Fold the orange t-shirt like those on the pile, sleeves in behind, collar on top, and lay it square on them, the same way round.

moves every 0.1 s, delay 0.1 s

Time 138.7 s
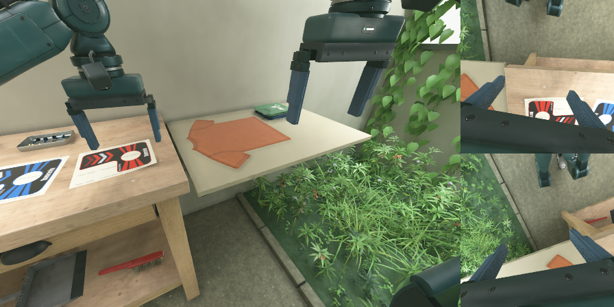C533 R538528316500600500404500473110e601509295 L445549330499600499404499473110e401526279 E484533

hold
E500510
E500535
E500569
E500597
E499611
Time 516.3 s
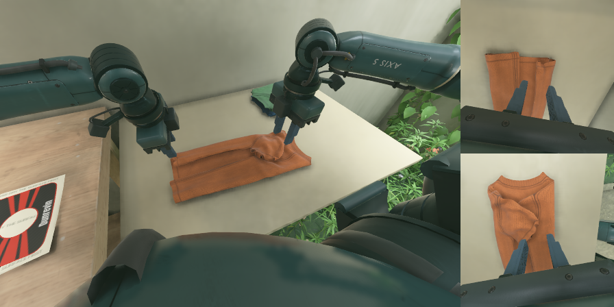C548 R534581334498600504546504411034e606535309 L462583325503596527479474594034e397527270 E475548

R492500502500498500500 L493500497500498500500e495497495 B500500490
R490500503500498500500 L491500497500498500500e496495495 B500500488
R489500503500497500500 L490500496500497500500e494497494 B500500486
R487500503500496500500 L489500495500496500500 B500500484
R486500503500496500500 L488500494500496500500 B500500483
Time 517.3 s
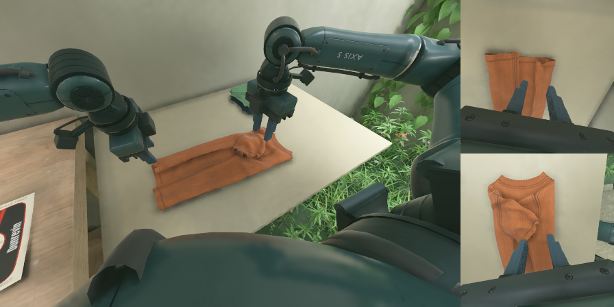C548 R520581337498600503557503418034e594533320 L449583320500596527468474591034e388526261 E475548

R481500502500495500500 L484500491500495500500 B500500476
R481500502500496501500 L484500491500495500500 B499500476
R481500502500496501500 L485500491499496500500 B499500477
R482500501500495500500 L485500491499496500500 B500500477
R482500501500495500500 L486500491500496500500 B500500478
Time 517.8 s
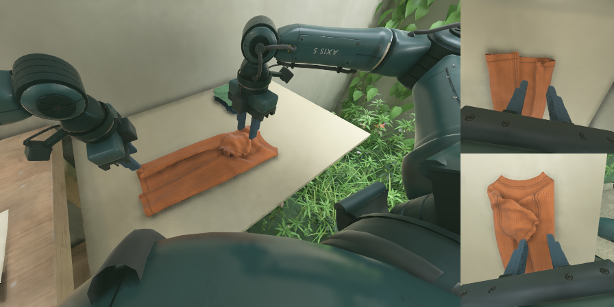C548 R510581338498600503564504423034e585531325 L441583315497596527460474588034e383526255 E475548

R483501501500496500500 L487501491500495500500 B500500479
R484500500500496500500 L488500491500496500500 B500500480
R485500500500496500500 L488500491500496500500 B500500481
R486500500500497500500 L489500492500497500500 B500500483
R488500500500497500500 L491500493500497500500 B500500486
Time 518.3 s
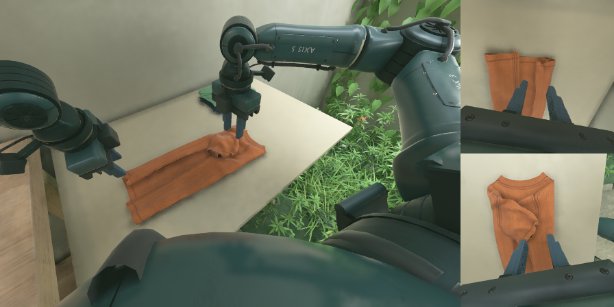C548 R501581339498600502570503428034e577531329 L434583310495596527453474584034e378527248 E475548

R490500500 L493500494 B500500488
R492500499500498500500 L494500495500498500500e497497493 B500500489
R494500499 L496500496500498500500 B500500491
R496500500500499501500 L497500498 B500500494
R497500500 L498500499
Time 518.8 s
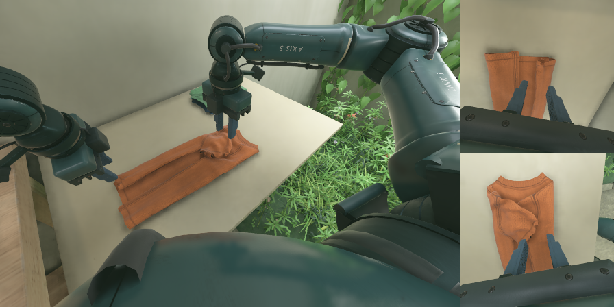C548 R496581339498600502572503431034e572530330 L431583307494596527450474583034e376526244 E475548

L499500499
hold
L500500500
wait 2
E505500
E524500
E549500
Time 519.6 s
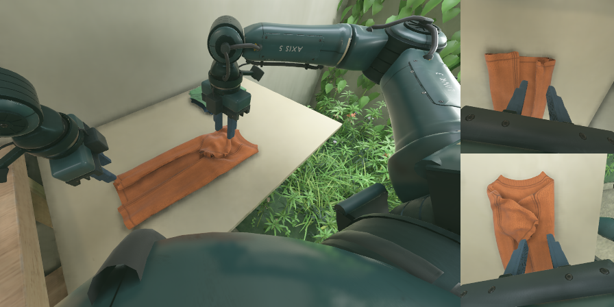C548 R496581338497600502572504431034e572530330 L431583307494596527450474583034e376526245 E475548

E566500
E561500
hold
hold
hold
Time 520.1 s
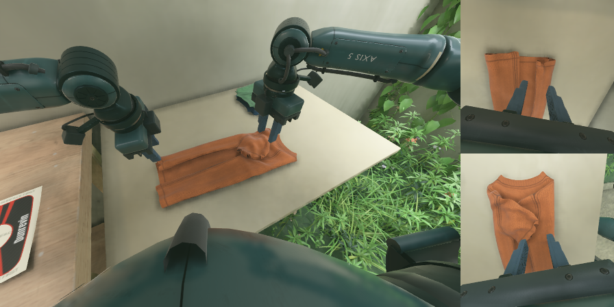C548 R526581335498600503551504414034e597530307 L454583323502596527474474593034e385526277 E491548

hold
hold
hold
hold
R497500497502495498503 L497500505500506502503
R493500493503489496504 L494501510499511504504
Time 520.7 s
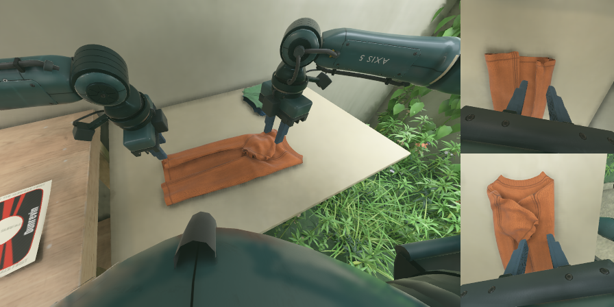C548 R528581334498600503550504413036e599530305 L456583324502596527477474594034e386526279 E492548

R491500492504487495500 L493502512499513504500
R490500492504487495500 L494502511499514505500
R489500491503487495500 L494502511499514505500
R487500490503487495503 L494502510499514505503
R486500490504487495500 L494503510499514504500
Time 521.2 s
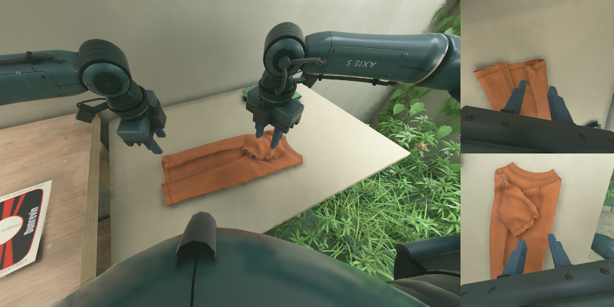C548 R522581329507599511571503430041e592528308 L452584330500597524507476597041e387527280 E492548

R485500491504487495500 L495503509499514504500
R484500490503487495500 L496502508499513505500
R483500490503487495500 L496502507499513505503
R482500490504487495500 L496503506500514504500
R481500490504487495504 L497503505500514504500
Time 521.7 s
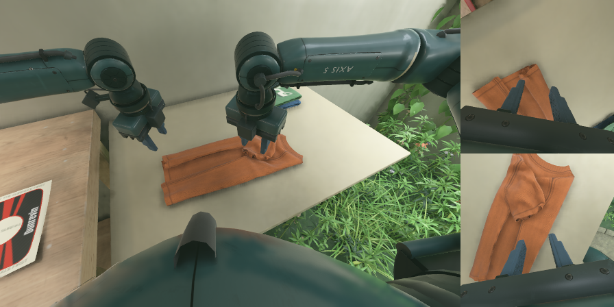C548 R514581325512597519585500447041e583526312 L450585334499597522531479593044e388528281 E492548

R481500490504487495500 L497503504499514505500e503497502
R480500490504487495503 L498503502499514505500e503496502
R479500490503487495500 L499503501501514503500
R477500490504487496500 L500504501502514502503
R475501490505485497500 L499505501502515502500
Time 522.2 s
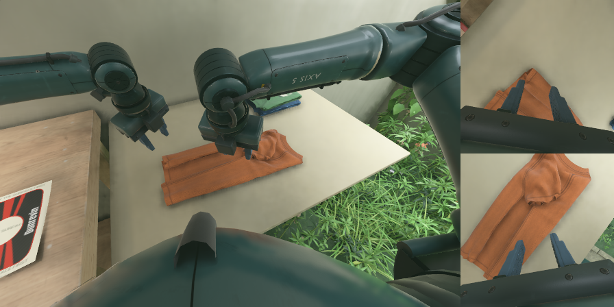C548 R503581320516594529595494469046e570523316 L449587336498597523556482581044e388527282 E492548

R472503489506483497500 L500505501502515502500
R467505487507482498500 L500506501502515502500
R463506486507482498500e461495499 L500506501502515502500
R461508485507482498500 L500506501502515502500
R461510485507482498500 L500506501503515501500
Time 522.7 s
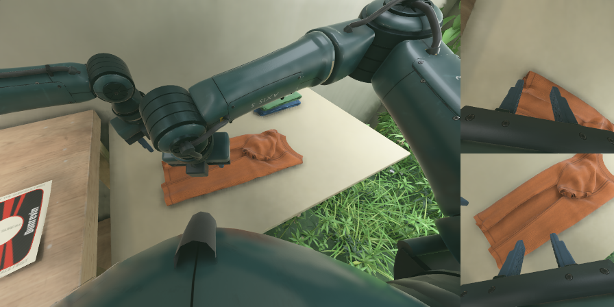C548 R483584312508588546599490503046e547521316 L449591336502596527579482559047e386530280 E492548

R463511485507482498500 L500506501503515501500
R466511487507482499500 L500506500502515502500
R471510489507482499500 L500506500502515502500
R477509491507483498500 L501505500502514502500
R483508493505490499500 L501504500501509501500
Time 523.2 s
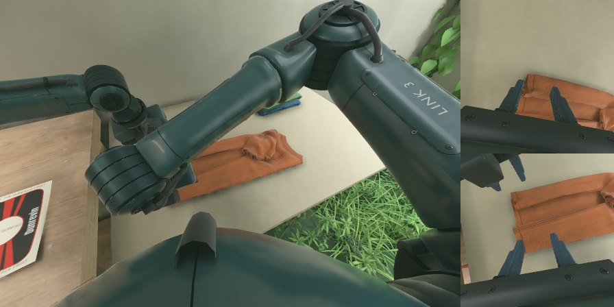C548 R467589307495582557594484531046e532523314 L449594336507595530591482536047e384532278 E492548

R487508494 L500504500
R490509495 L500505501
R492509496499499500500 L500505500
R494508497 L500504500
R496507498 L500503500
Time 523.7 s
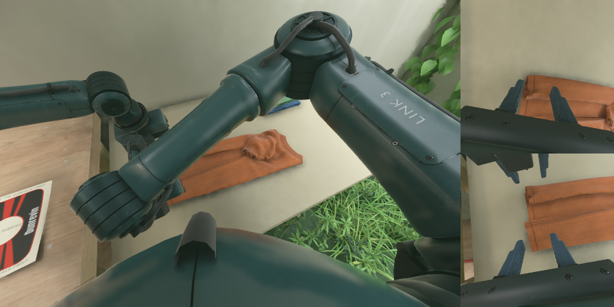C548 R461594304492581558591482536046e525525311 L449596336508595530593483531047e384534278 E492548

R498505499
hold
hold
hold
R500506501501500501500 L500506498e499499499
R500511503502500501500 L500513496
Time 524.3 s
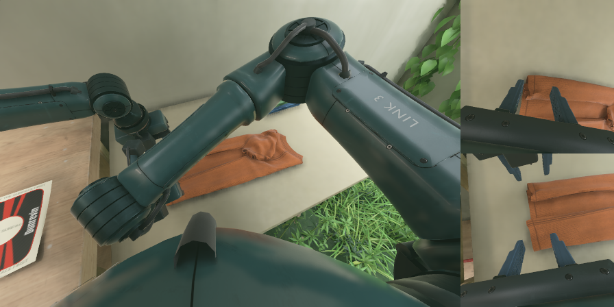C548 R460595304492581559592483536046e523526311 L449597336508595530593483532047e384534278 E492548

R500513503502500501500 L500515496
R500512503502500501500 L500514496
R500512502502499501500 L500511497
R499510502502499501500 L500510498
R500509501 L500509499
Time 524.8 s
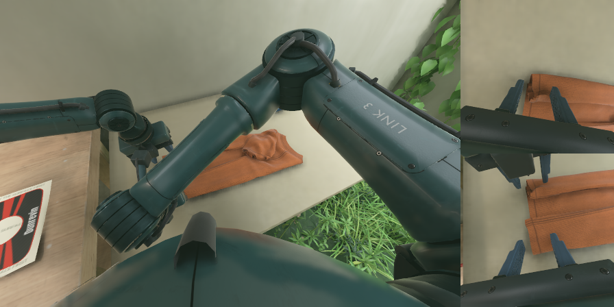C548 R460602305490578562592483536046e522529311 L449604334508595530593483532047e383536278 E492548

R500508500 L500508500
R500507499 L500508500
R500506500e498500499 L500507500
R500505500 L500505500
R500504500 L500504500
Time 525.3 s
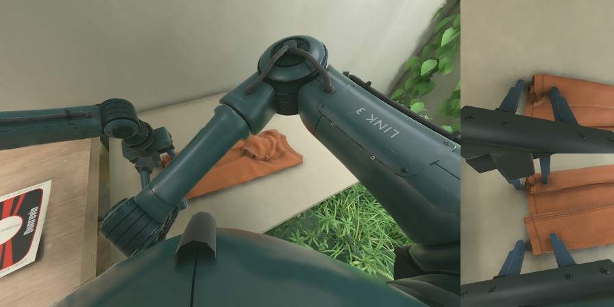C548 R460606305490578562592483536046e521531311 L449608334508595530593483532047e384538278 E492548

R500503500
hold
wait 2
R501503500500500499493 L500503500500500499493
R503503501 L502503501
R505503502499500499486 L507503502500501499489
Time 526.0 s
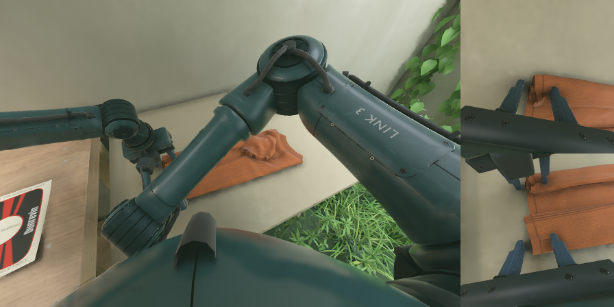C548 R460606306489577563592483536044e521531311 L449608334507595530593484532043e383538279 E492548

R508503503 L508503502
R507502503500500499492 L507502502500500499490
R506502503 L505502502500500499490
R506501504500501499490 L505502502500500499490
R506502504500501499490 L505501503501500500490
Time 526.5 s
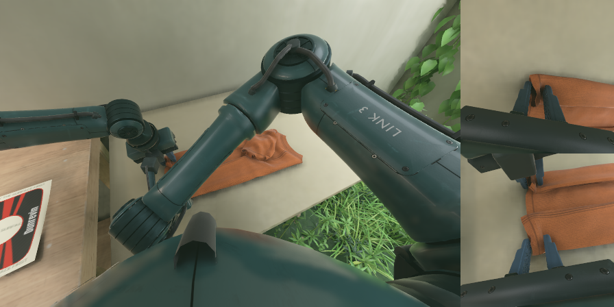C548 R462606306489577562592483537019e523531312 L452608335507595529593483531022e386539281 E492548

R504501502500500499493 L505502503501500500490
R504501501 L503501502500500500495
R504502502 L503501501500500500494
R503502502 L502502501
R503502501
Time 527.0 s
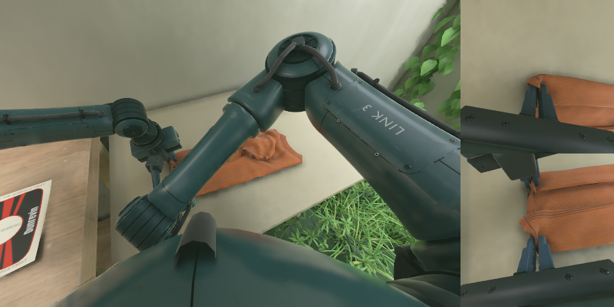C548 R464606307490577563592482536007e524531312 L454608336508595530593482531006e387539282 E492548

R502502501
hold
L499503500499500500490
hold
hold
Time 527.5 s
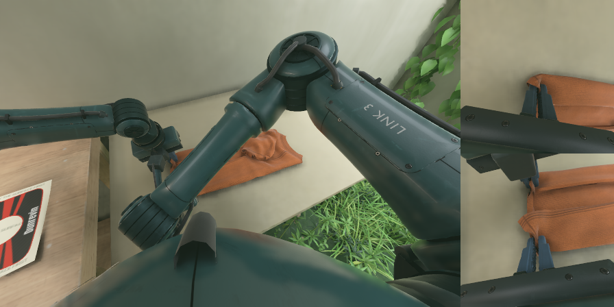C548 R465606307490577563591482536007e524530313 L454608336508595530593482531005e387539282 E492548

R501495501499501500500 L500495501500498500500
R502488501499502500500 L501488501500496500500
R502483501500502500500 L502482501e503489502
R503481501500501500495 L503480501e502487501
R504480502500501500500 L504480502
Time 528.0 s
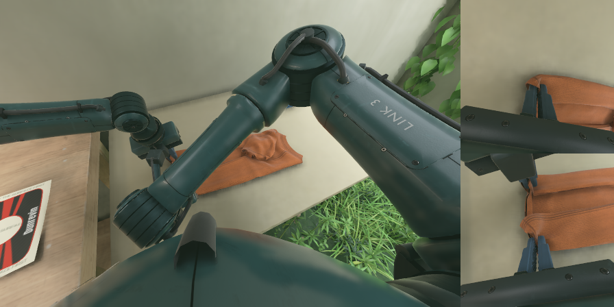C548 R466602307491578562592483535005e526528313 L455604336507595530592482534005e387536282 E492548

R505480503 L505479502
R506478503 L507478502499500501500
R509476503 L509476503
R513475505500500501500 L513475505
R515475506500500502500 L516475506500501502500
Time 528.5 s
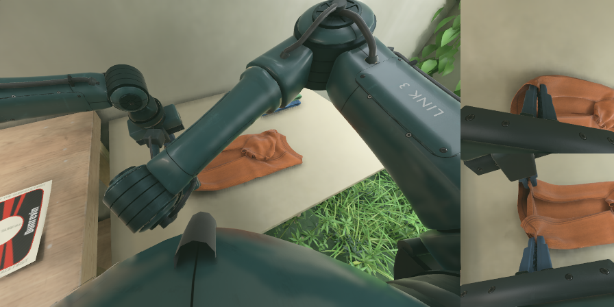C548 R469590308491578562593483534003e532522313 L458592337506595530592483534005e390531284 E492548

R517476507500500502500 L517476506
R519478507499500502500 L518477506499500502500
R520479507e530486500 L520479507499500502500e522486511
R521481508499501502500e532488498 L522481508499500503500e524485513
R523482509498501502500 L523482508499500503500e527486512
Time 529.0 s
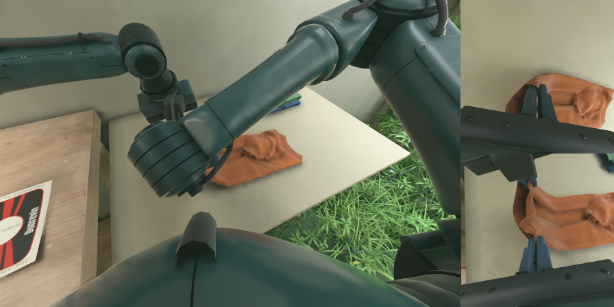C548 R478578312488578561593487534003e547514314 L468579341504596529593487534005e400524290 E492548

R524483509498500502500 L525483508499500503500
R525486510498500503500 L526486509499500503500
R526489510498500503500 L526490509499500503500
R525493510498500503500 L525493509499500503500
R524495509499501502500 L524495509499500503500
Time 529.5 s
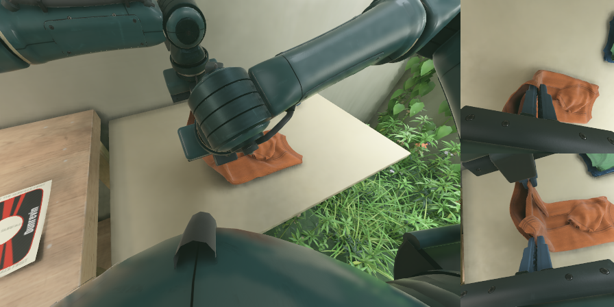C548 R493569317484580558594493535003e573513312 L483571346497596526594493534005e419518297 E492548

R524497509499501502500 L524496509499500503500
R524497509498500502500 L525497508499500503500
R525498509498500503500e538507486 L525498509500500503500
R523499508498500503500e534505484 L523499508500500503500
R514499505e520505490 L514500505
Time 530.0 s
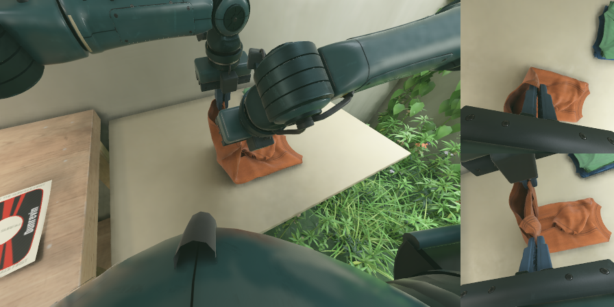C548 R505567321481581556594498534003e588516307 L495569350492597525594499534005e433518300 E492548

R505500502
hold
hold
L501500500
hold
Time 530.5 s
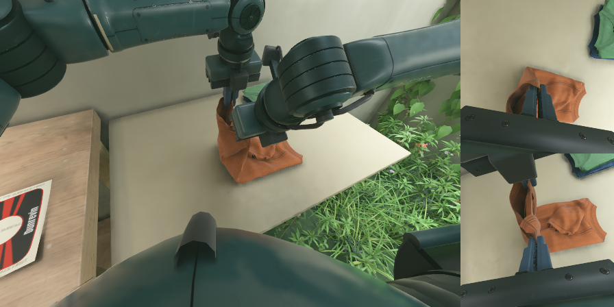C548 R509567322480581555594500534003e594517304 L498569351491596525594500534005e438518300 E492548

hold
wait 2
R499499500 L499500500
R498499500 L497500500 B500500498
R497500501500499500500 L496500500499499500500 B500500496
R496500501 L495500500499498500500 B500500494
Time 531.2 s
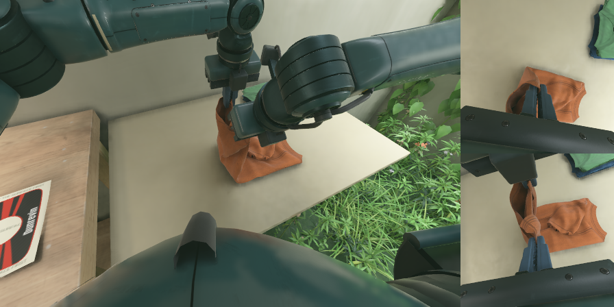C548 R508567322480581555594500535003e593517305 L498569351491597525594500534005e437518300 E492548

R495500501500499500500 L493500500500498500500 B500500493
R494500500500498500500 L491500500500498500500 B500500491
R492500500500497501500 L490500500500498500500e493497499 B500500489
R491500500500497501500 L489500499500498501500e492496498 B500500487
R491500500500497500500 L488500499500497501500e491497498 B500500486
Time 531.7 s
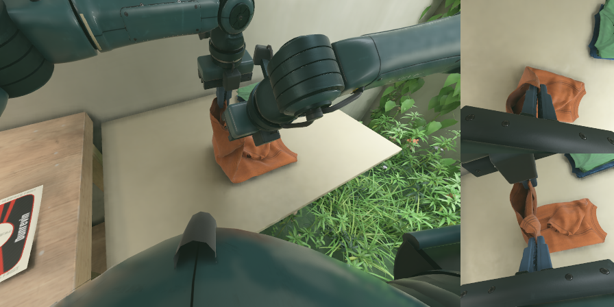C548 R505567323477581554592500538003e591517306 L493569351490597524593500538005e434518300 E492548

R490500500500497500500 L486500499500497500500 B500500485
R488500500500497500500 L485500499500497500500 B500501484
R487500500500497500500 L484500499500496500500 B500501482
R486500500500496500500 L483500498500496500500 B500500481
R486500500500496501500 L482500498500496500500 B500500480
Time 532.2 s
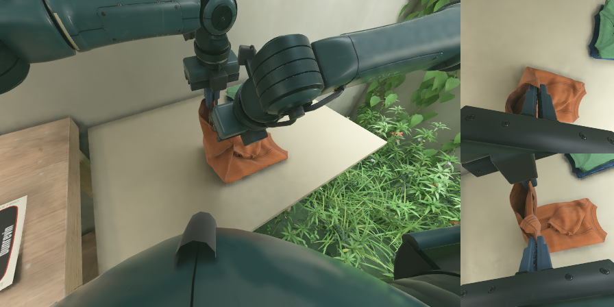C548 R499567323475581553590500543003e586517309 L485569351489597524590500544005e427517299 E492548

R486500499500496501500 L481499498499496501500 B500500479
R485500499500496500500 L480499497499495501500 B500500478
R484500499500495500500 L480500496500495500500 B500500477
R484500499500495500500 L480500496500495500500e483496493 B500500477
R484500498500495500500e487497503 L479500496500495500500 B500500476
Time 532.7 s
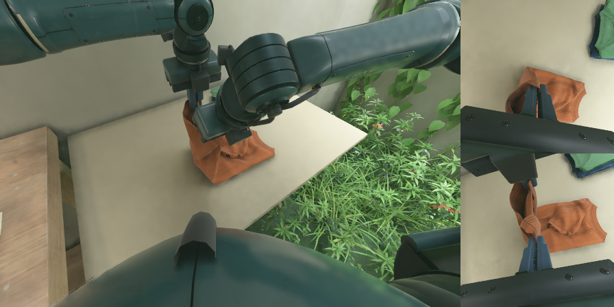C548 R489567323470581550586500552003e579517311 L474569349487597522586500552005e418516296 E492548

R484500497500495500500e488497503 L479500495500496500500 B500501476
R483500498500495501500e487499503 L479501495500496500500 B500501476
R482500497500495501500 L478500495500495500500 B500500476
R484500497500495500500 L479500494499495501500 B500500475
R484500497500495500500 L480500493499495501500 B500500475
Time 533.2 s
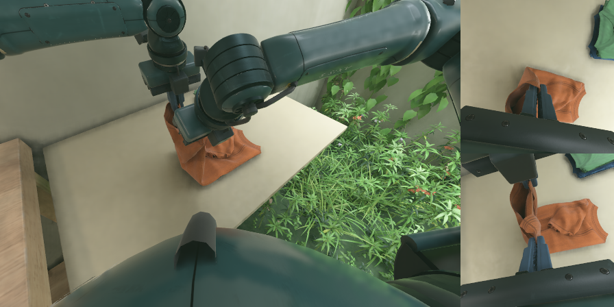C548 R481567321465581548581500559003e573516313 L463569347485597521581500558005e409516292 E492548

R484500496500496500500 L480500494500495500500 B500500476
R484500496500496500500 L480500493500495500500 B499500477
R485499496500495501500 L480499493500495500500 B499500477
R485499496500495501500 L481499493500496500500 B500500477
R486500496500496500500 L482500493500496500500 B500501478
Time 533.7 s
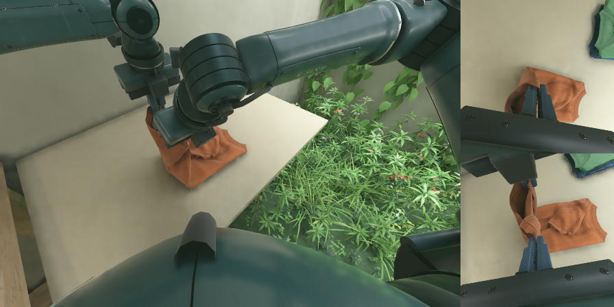C548 R472567319461581544575500566003e566517315 L452569343483597520575500566005e400517288 E492548

R486501496500496500500 L483501493499496501500 B500501479
R486500495500496500500 L484500492499496500500e489498491 B500500481
R488500495500496500500 L486500493500496500500e489497490 B500500482
R489500496500497500500 L486500494500496500500 B500500483
R490500496500497500500 L487500494500497500500 B500500484
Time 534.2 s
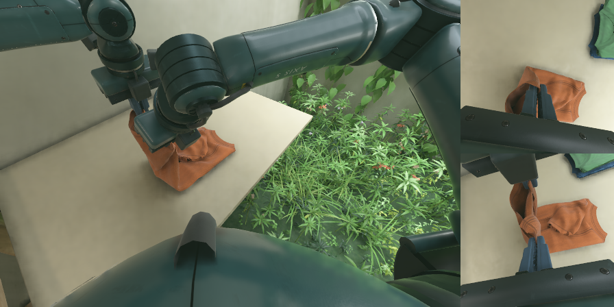C548 R465567317458581541570500571003e559517315 L443569339482597518570500571005e394516283 E492548

R491500497500497500500 L488500494500497500500 B500500485
R492500497500497501500 L490500495500497501500 B500500486
R492499497500498501500 L491500495 B500500488
R494499497500498500500 L492500496499498500500 B500500490
R495500497 L493500496 B500500492
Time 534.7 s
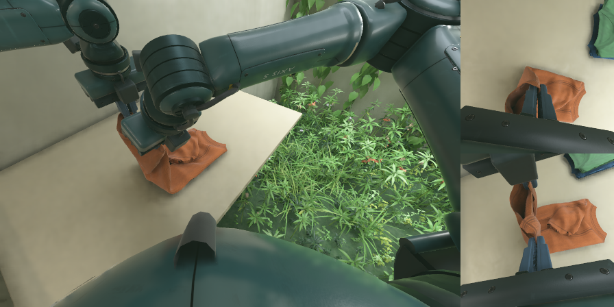C548 R461567316456581540567500574003e556517316 L438569336480597517567500574005e390517280 E492548

R496500498500499500500 L495500497500499500500 B500500493
R497500499 L496500498 B500500495
R498500499 L498500499500499500500 B500500497
L499500499
R499500500500499500500
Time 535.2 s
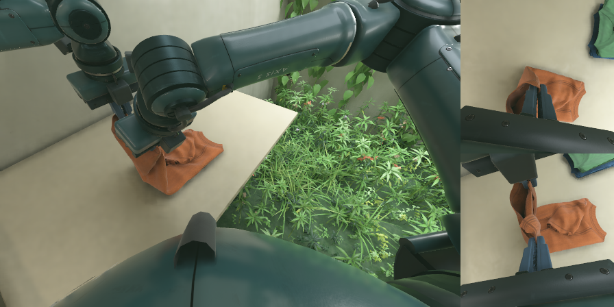C548 R459567315456581539566500575003e555517316 L436569335481597517565500576005e388517278 E492548

L500500500
hold
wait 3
E506499
E526496
E553492
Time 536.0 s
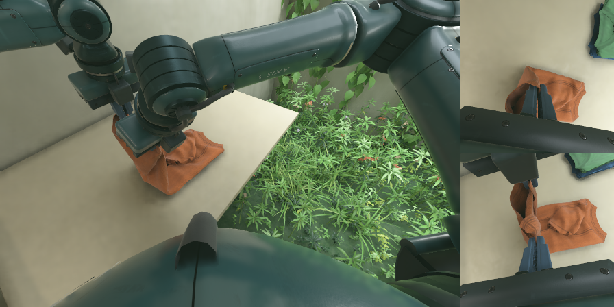C548 R460567315456581539566500575003e556518315 L437569336481597517566500575005e389517280 E493548

E573489
E572489
E550492
hold
hold
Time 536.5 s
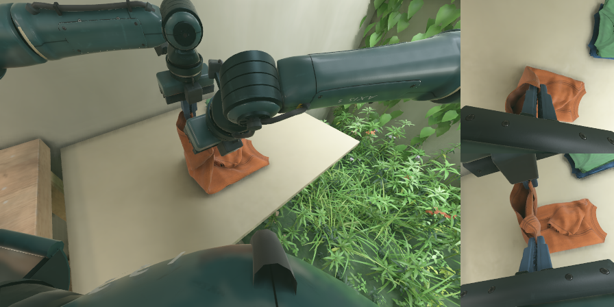C545 R489568322470581551586500551003e580519292 L474570349487597522586500550005e410518311 E511545

hold
hold
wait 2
R510501506499500501500 L509501505499500501500
R520502511499500502500 L519502511499500502500
R525504514498500503500 L524504514499500503500
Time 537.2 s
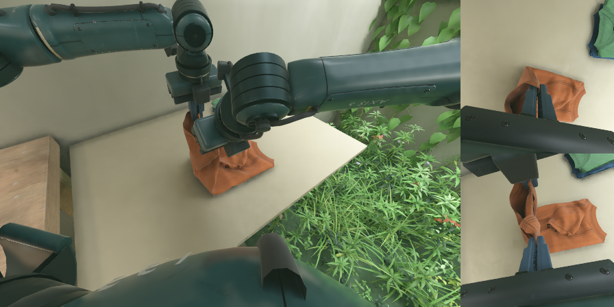C545 R494568324471581551587501549003e586520289 L479570351487597522587501549005e417518315 E512545

R522505513498500503500 L523505513499500503500
R520506512499500503500 L520507511499500503500
R520508511499500503500 L520508510499500503500
R520510510498500503500 L520509510498500503500
R519512510498501503500 L519512510498500503500
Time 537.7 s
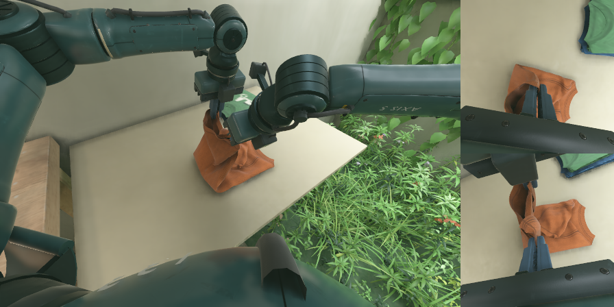C545 R504571330466581549587506549003e596525285 L489573357482596520587507549005e429519319 E512545

R517515510499501504500 L517515510498500503500
R517517509499500504500 L516517509499500503500
R515518508499500504500 L515518508499500503500
R513518507499500504500 L514519507498500503500
R511519506499500504500e510511493 L511519506498500504500e524508501
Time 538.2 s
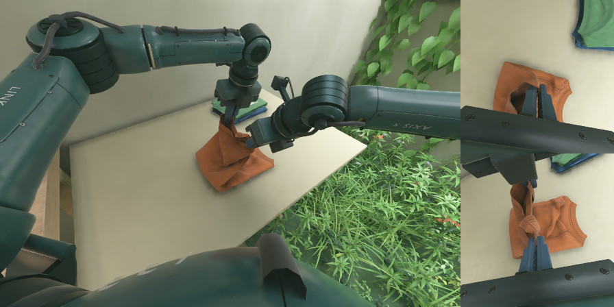C545 R514581335461579547586514548003e605535280 L499582362475596516586514548005e446526321 E512545

R510519505499500504500 L509519505498500504500
R508519504499500504500 L509519504499500503500
R507520503498501504500 L508521503498500503500
R506520502499500504500 L506521503498500503500
R505519502499500503500 L504520502498500503500
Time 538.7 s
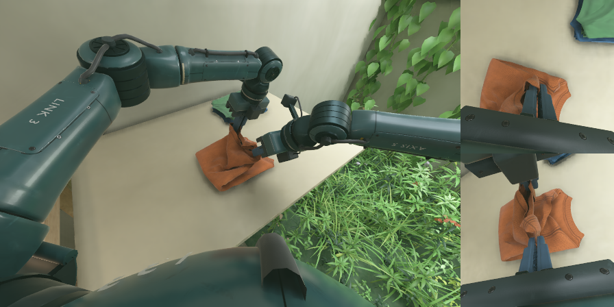C545 R519590337456577545585521548003e609541277 L504592364470595512585521548005e455530321 E512545

R503513501499500502500 L502512501
L501504500500500501500
hold
hold
hold
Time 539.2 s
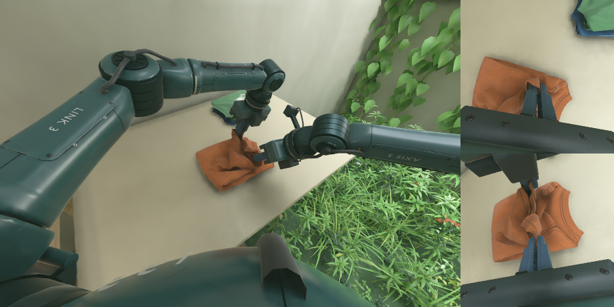C545 R520596338453576544585524548003e610545276 L505597365467594511585524548005e459534321 E512545

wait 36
R504501499499500501500 L502501502500500501500
R509502499499500502500 L505503504500500502500
R510503498498500503500 L506504505500500503500
R510503498498500504500 L505503505500500503500
R508503499498500503500 L504503504500500503500
